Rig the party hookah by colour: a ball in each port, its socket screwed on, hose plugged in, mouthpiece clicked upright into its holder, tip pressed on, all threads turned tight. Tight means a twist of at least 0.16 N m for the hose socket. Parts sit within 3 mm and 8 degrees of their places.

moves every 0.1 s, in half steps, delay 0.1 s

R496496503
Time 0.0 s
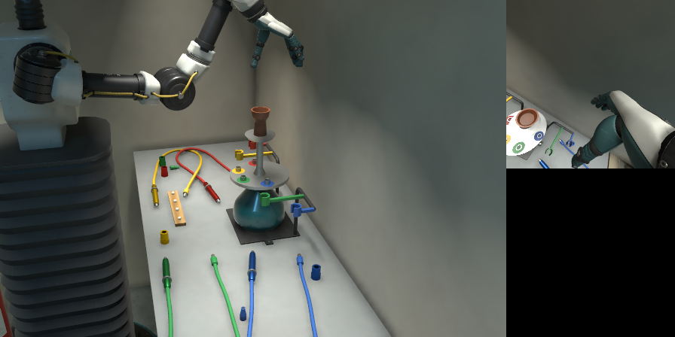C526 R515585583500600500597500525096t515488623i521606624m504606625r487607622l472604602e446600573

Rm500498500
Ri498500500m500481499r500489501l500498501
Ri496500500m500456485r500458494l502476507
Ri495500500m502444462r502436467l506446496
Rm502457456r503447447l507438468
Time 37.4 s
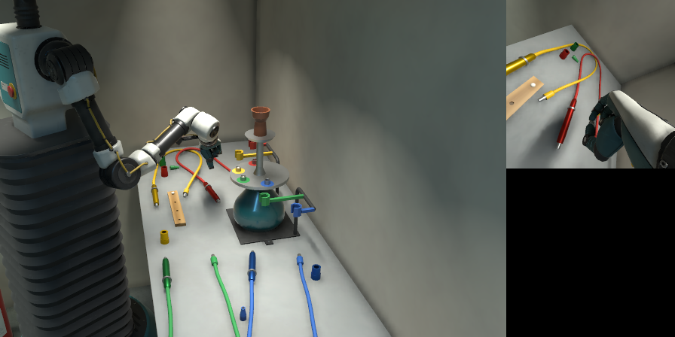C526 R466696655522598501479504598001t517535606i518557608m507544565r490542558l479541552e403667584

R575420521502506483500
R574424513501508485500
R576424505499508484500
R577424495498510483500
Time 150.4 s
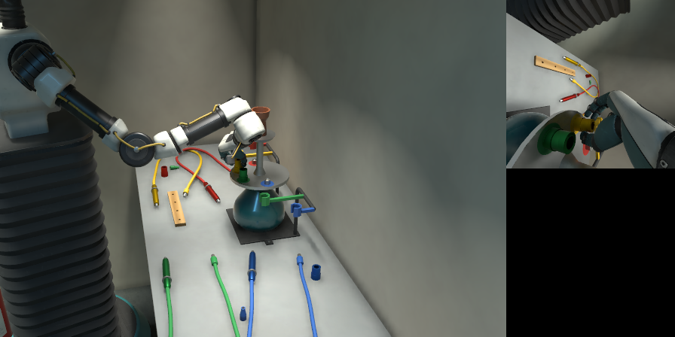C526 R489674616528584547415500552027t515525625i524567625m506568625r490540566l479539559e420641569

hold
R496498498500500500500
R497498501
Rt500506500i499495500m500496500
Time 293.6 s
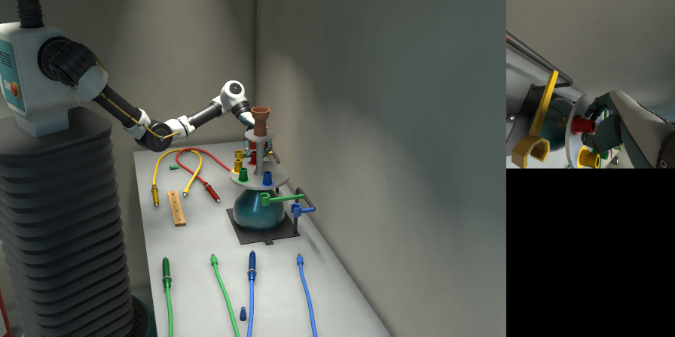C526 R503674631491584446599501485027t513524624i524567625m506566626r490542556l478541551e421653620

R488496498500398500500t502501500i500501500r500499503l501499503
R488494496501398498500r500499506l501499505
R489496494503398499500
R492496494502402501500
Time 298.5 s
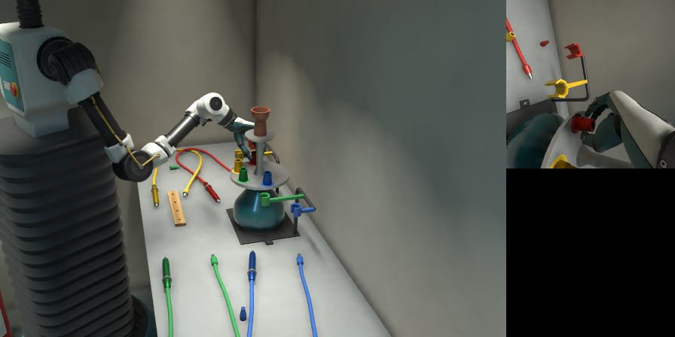C526 R502675631541583463566500575027t514526624i524568625m506568625r490540564l479539558e411664585

R494496495502422501500
R496496495501434503500
R499496497501462503500
hold
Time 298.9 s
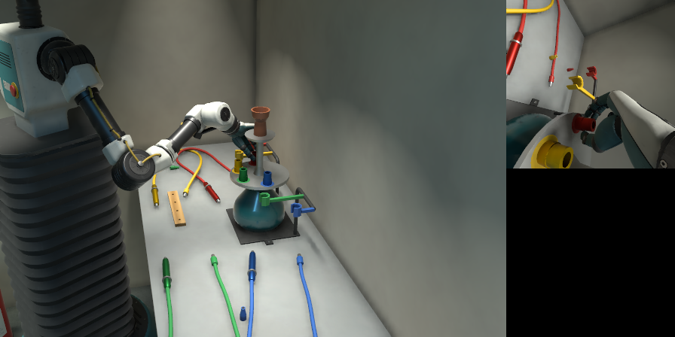C526 R501674631555583491515501599027t514526624i524568625m506568625r490540566l478539560e419650556

hold
hold
R500498500500504500500t501505500i500496500m500495500
R500498500500508500500
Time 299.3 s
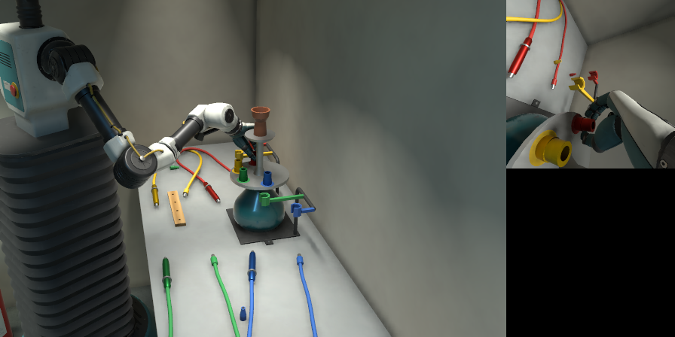C526 R502674631554584494510500600027t514526624i524568625m506568625r490540566l478539560e421647553

R499498502500516500500i500496500m500495500
R500496504500528500500t500499500i499500500m500499500
R501498507500550500500t501507498i499496499m500496498r500500499l501500499
R503498508498570499500t501516495i499493498m500492496r500500497l501500497
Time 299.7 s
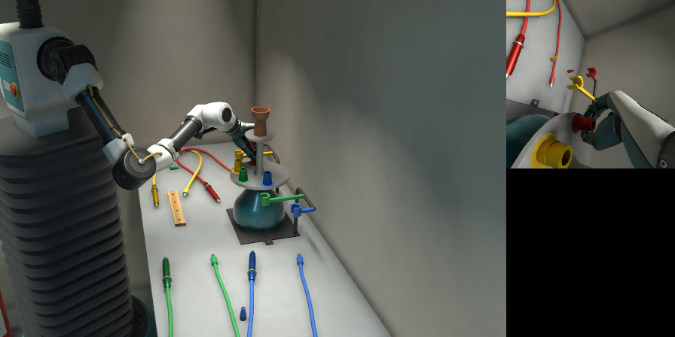C526 R502674631553584489521500598021t515529625i524565625m506564626r490540566l478539560e418652558

R504498509498584499500t502521493i499490497m500490496
R504498509498592499500i499490497r500500497
R507498508498596499500t502520493r500500497l501500497
R508498506497600501500
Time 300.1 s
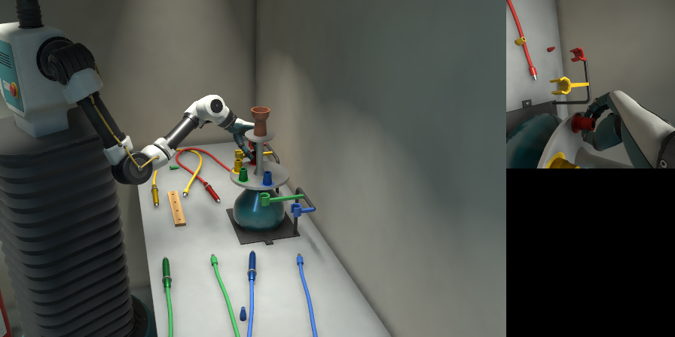C526 R502675631538584462571500571018t515530624i524564625m506562625r490540563l479539557e410664587

R509498505497604501500r500500497
R510498503498606499500t503521493r500500497l500500498
R511498501498602499500
R509496500498596499500r500501497l500500498
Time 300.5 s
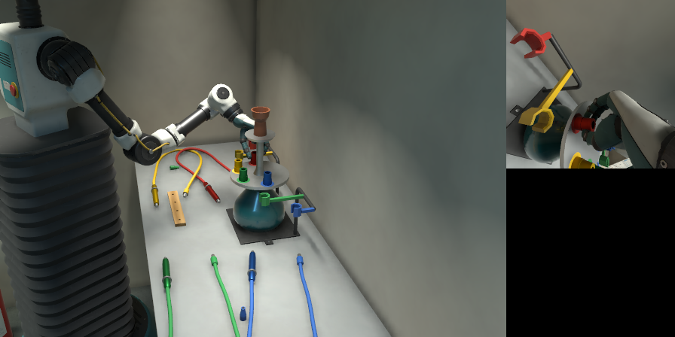C526 R502675631502584446600501505017t514530624i524563625m506561625r490540560l479539554e415659613

R508496497498588499500
R509496496498580499500
R507496495500570500500t505522493r499501499l500501499
R505496496500546500500
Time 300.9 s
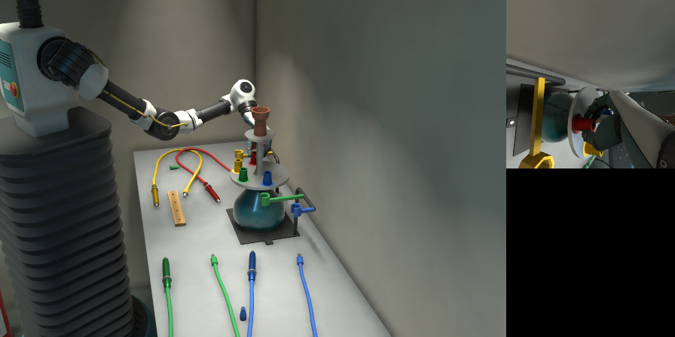C526 R503675631470584455583500445017t513530624i524563624m506561625r490541557l479539552e428643626

hold
Rm500493497r500501499l500501499
hold
Rt504518495i499494499m500494498
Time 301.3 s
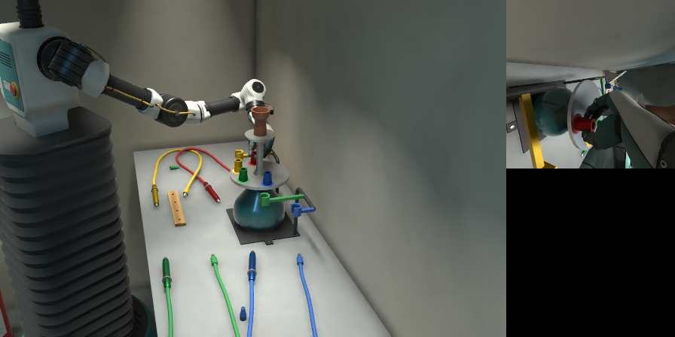C526 R503675631461584462570500429017t514530624i524563624m506562625r490542556l478541551e433635630

R500496500500496500500t502507498i499498499m500498499
R500496500500492500500t500499500i500501500m500501500r500499501l500499501
R500498500500480500500t500497500i500503500m500503500
R497496501502466501500t500497500i500504500m500504500
R492496503500448500500i500502500
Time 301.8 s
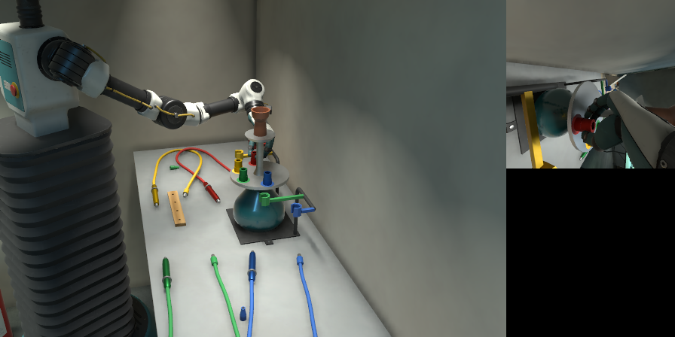C526 R503675631464584459575500434022t513527625i524564625m506563625r490541557l478540552e432638629

R490496502500430500500i500499500
R488498501500418500500
R488498501501406498500i500500501m500501500r500500502l501500502
R487498500501400498500i500501500
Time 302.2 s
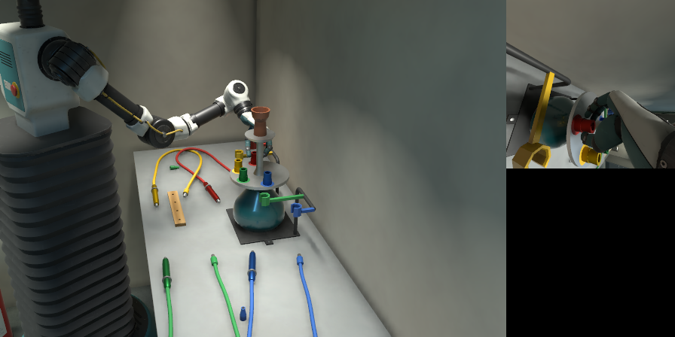C526 R503675631486584447597501475025t514525624i524565625m506566625r490541557l478540552e421652620

R488496498500398500500
R488494496500398500500t501500500i500501500r500500502l500500502
R491496495500400500500
R492496494500402500500r500499504l500499502
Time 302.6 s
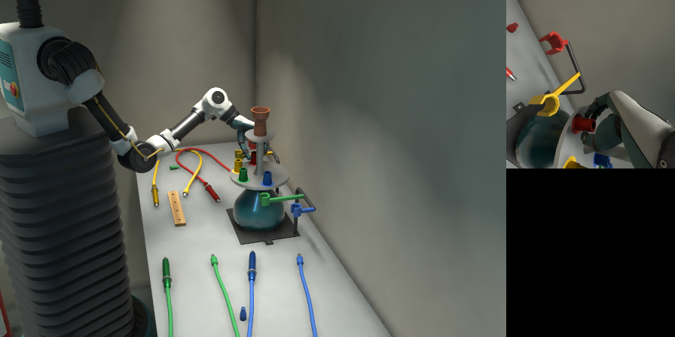C526 R502675631525584451588500547026t514525624i524566625m506567625r490541559l479540554e410664601

R492496494502408501500i500501500m500501500r500499504l501499503
R492496494502412501500r500500502
R494496495501422503500r500500502
R496496495501434503500l500500501
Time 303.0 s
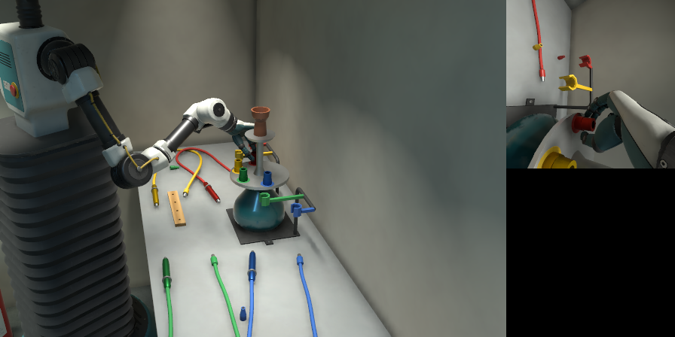C526 R502675631551583478540500592027t514525624i524567625m506568625r490540564l479539557e414659569

R499496497503460504500l500500501
Rr500500501l500500501
Rr500500501l500500501
hold
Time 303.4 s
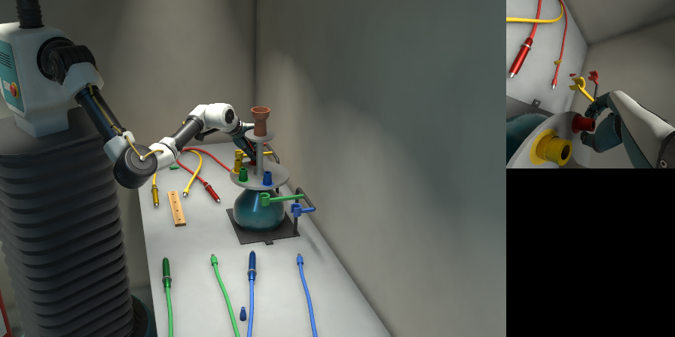C526 R502674631554584495509500600027t514525624i524567625m506568625r490540565l479539558e421647553

Rt501505500i500496500m500495500r500500501
R500498500500504500500
R499498502498510499500t500505500i500496500
R498498504498518499500t500501500i499500500m500499500
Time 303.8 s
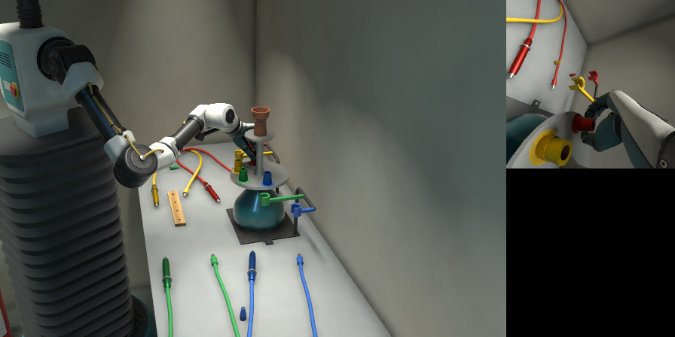C526 R502675631554584495510500599022t515528624i524565625m506565625r490540566l478539559e421647553

R498498504500528500500t501508498i499496499m500496498r500500499
R502498505500550500500t502516495i499493498m499493497r500500497l501501498
R503498506498570499500t503521493i499489497m499490496
R504498509498584499500t502519493r500500497l501501497
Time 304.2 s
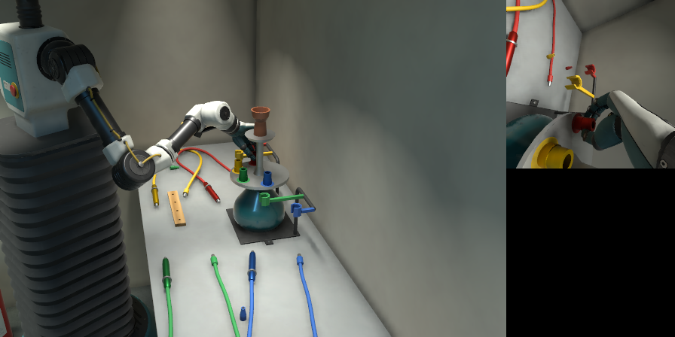C526 R502675631551584483531500595019t515531624i524565625m506564625r490540565l479539559e417656563

R506498510498592499500t502519493i498488496m500490496r500500497
R507498508498596499500i498489497r500500497l500500498
R508498506498598499500m500492497r500500497l500500498
R509498505498602499500
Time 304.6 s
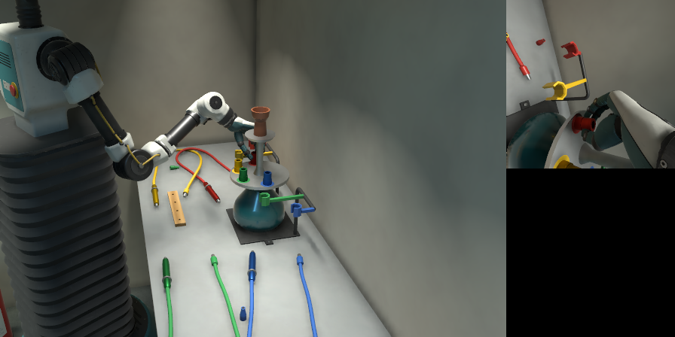C526 R502675631530584456582500557017t515530624i524563625m506562624r490540561l479540556e410664595

R510498503498604499500t502521493i498491497r500500497l500501498
R511498501497602501500
R510498498497596501500
R509496496498590499500r499501498l500501498
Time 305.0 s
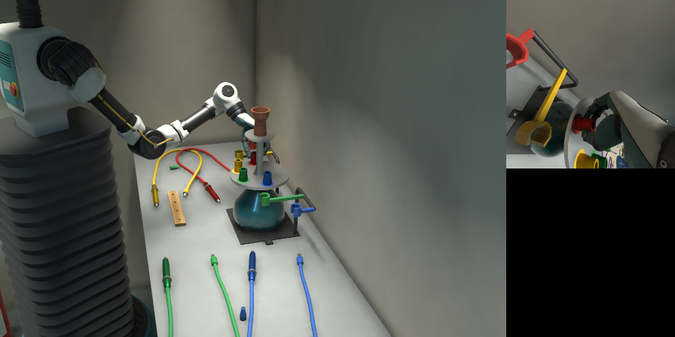C526 R503675631493584447599501487017t514530624i523563625m506562625r491540558l479541553e418655618

R507496495498580499500
R505496494498570499500
R503496495500544500500r500502499
R500496496500518500500
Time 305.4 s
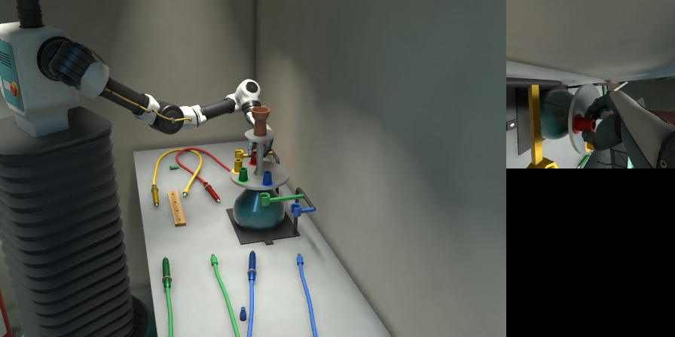C526 R503675631464584459576500435017t513530624i523563625m506562625r490541556l478542552e431638629

hold
hold
R499496497502496501500t503517495i499493498m500493497
R498496499502490501500t501507498i500497499m500498499
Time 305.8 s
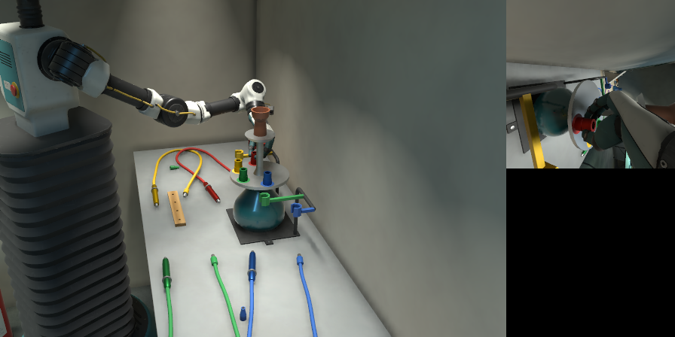C526 R503675631461584461570500429017t514530624i523563625m506562625r490542556l478542551e433635630

R498496499500478500500t500499500i500501500m500501500
R497496501500466500500t499497500i500503500m500503500
R495498502500446500500i500504500m500504500
R492498503500428500500i500502500
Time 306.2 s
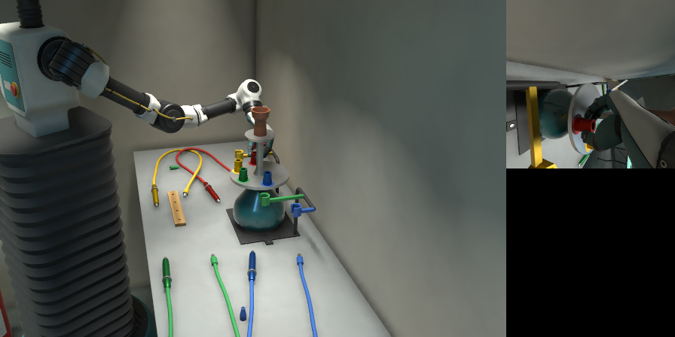C526 R503675631467584456580500440022t514527624i523564625m506563625r490542556l478542551e430641627

R488498501500414500500
R487496500500406500500
R487496500500402500500
R488496498501398498500
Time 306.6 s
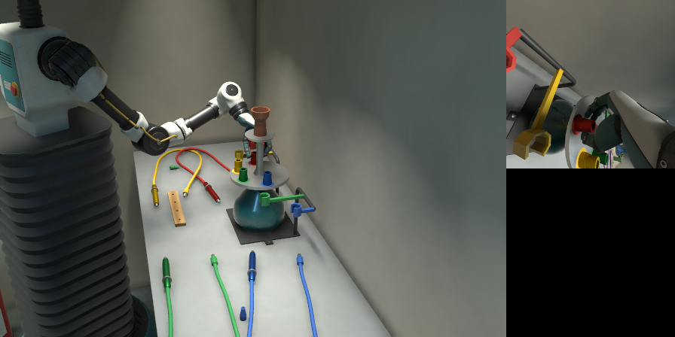C526 R503675631497584446600501495025t514526624i523566625m506566625r490542556l478542551e417657616

R488496496501398498500t501500500m500501500r500500503l500499501
R489496494500398500500i500501500r500499504l501497503
R492496494500402500500r500497505l501498505
R492496494502408501500r500499505l500500504
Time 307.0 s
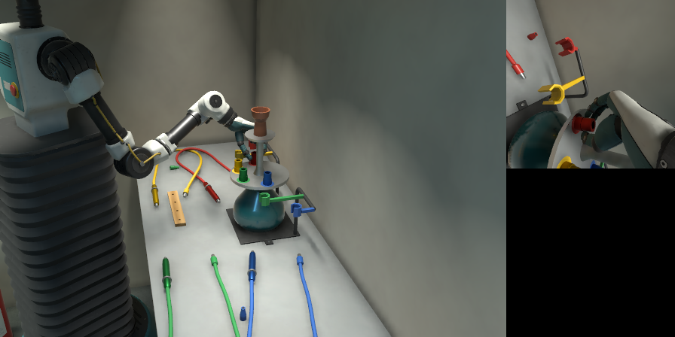C526 R502675631535583457577500564025t514526624i523566625m506567625r490542558l478540552e410665592

R491496495501416503500r500499504l500500503
R493496496501424503500r500500503
R497498496501436503500l500500502
R499498497503464504500t501500500i500501501r500500502
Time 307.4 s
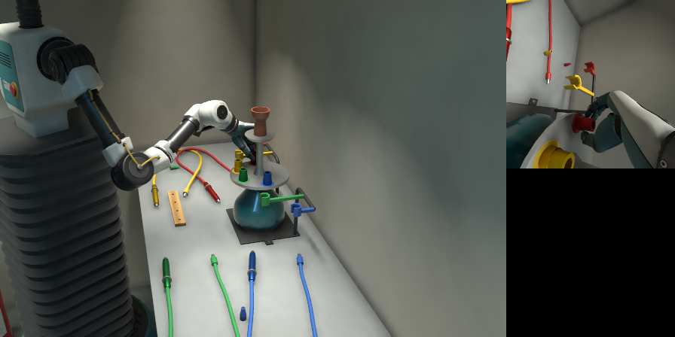C526 R502675631554583485525501597026t514526624i524567625m506567625r490540563l478539557e417654561

Rl500500502
hold
R500498500500500500500r500500501
hold
